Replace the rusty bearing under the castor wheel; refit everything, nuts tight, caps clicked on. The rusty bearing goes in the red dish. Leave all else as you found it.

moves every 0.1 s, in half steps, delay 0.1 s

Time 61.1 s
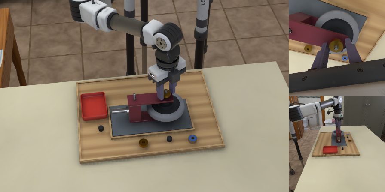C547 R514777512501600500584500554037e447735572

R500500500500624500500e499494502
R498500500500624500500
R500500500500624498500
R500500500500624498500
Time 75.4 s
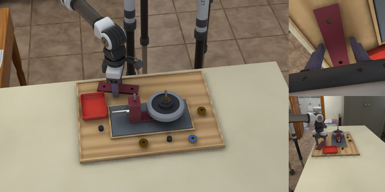C547 R472804545500600500487500401058e423736620

R502464500500500500476
R517428486500502500500
R540404468500506500500
R568402442500508500500
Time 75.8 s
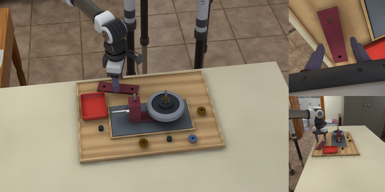C547 R474795543500600500486500401058e423732619

R591416425500508500500
R607436413500508500500
R614452409500508500500
R612468411500508500500
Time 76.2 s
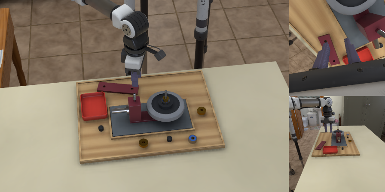C547 R493779528500600500480500402034e431723599

R604478418500508500500
R577492436498508500500
R550502459498506499500
R520506481498504499500
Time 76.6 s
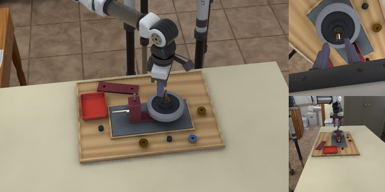C547 R512775514500600501475501403034e446719578

hold
R500502500
hold
hold
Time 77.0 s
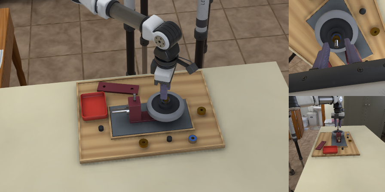C547 R513776512500600500474500403034e448719575

R500512500
R502524500
R502532500
R500528500
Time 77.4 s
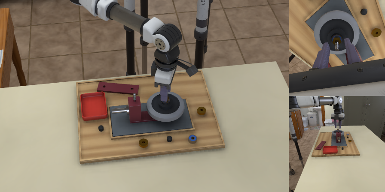C547 R513779512500600500474500403034e448720575

R500522500
R500516500
R500508500
hold
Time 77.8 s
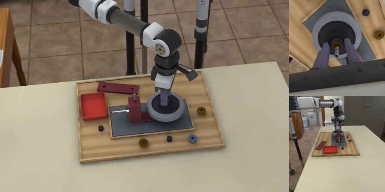C547 R514783512500600500474500403034e448723575

hold
R500500500500500500466
hold
hold
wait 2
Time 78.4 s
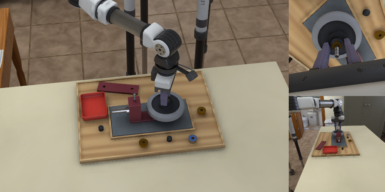C547 R513783512500600500474500403026e448723575

hold
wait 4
R500482500
R500462500
R500446500
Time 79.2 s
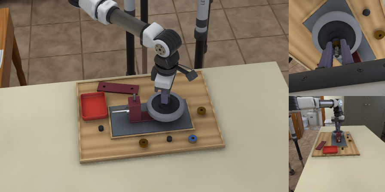C547 R513782512500600500474500403017e448722575

R500446500
R500452500
R502466501
R514482507
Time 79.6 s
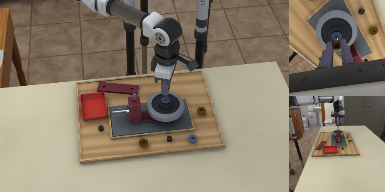C547 R513772512501600500474500403017e448717576

R531498517
R558522537
R580546551
R592570558
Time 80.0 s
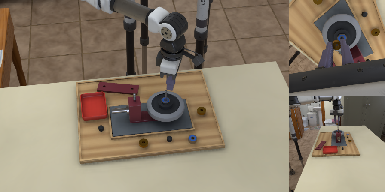C547 R519771516500600500474500403017e450716574

R589582555
R573588546
R554588534
R532584521e511544479
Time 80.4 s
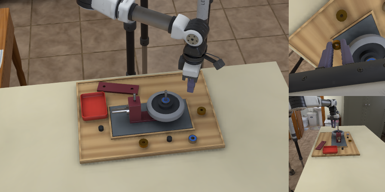C547 R536786526500600500474500404017e456721568

R517572512e508544484
R507554504e502532491
R502536501
R500524500
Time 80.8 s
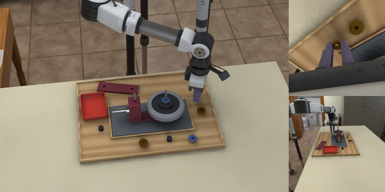C547 R541801530500600500474500404017e458728564

R500514500500500500516
hold
hold
hold
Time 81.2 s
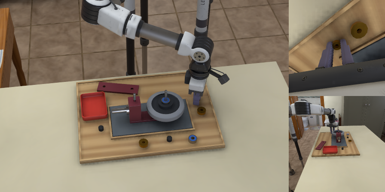C547 R541804530500600500474500404017e458730564

hold
hold
R500502500
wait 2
R500484500
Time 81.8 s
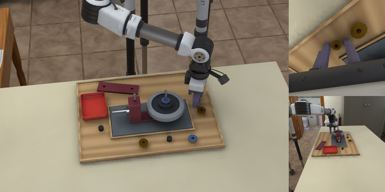C547 R541804529500600500474500404033e458730563

R498462499500500500509
R486428491
R471404480
R449392467
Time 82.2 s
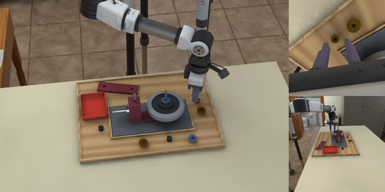C547 R539795528500600500474500404041e458726565

R432396457
R418408448
R413424445
R418458450
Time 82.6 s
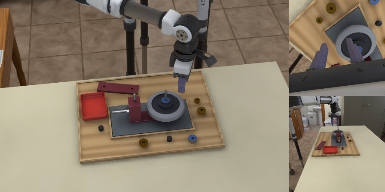C547 R525775520501600500474500403042e452718572

R432488459
R457516475
R481528488
R495522497
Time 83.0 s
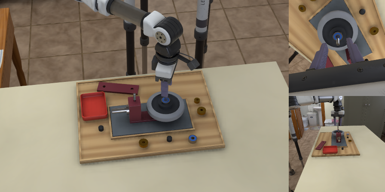C547 R514773513501600501474501403042e449717575

R500510498
hold
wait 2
R500516500
R500532500
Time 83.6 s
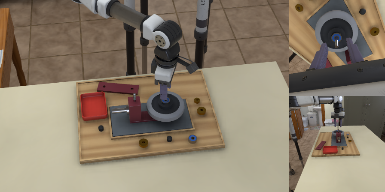C547 R513775512500600500474500403042e448719575

R500542500
R500538500
R500530500
R500522500
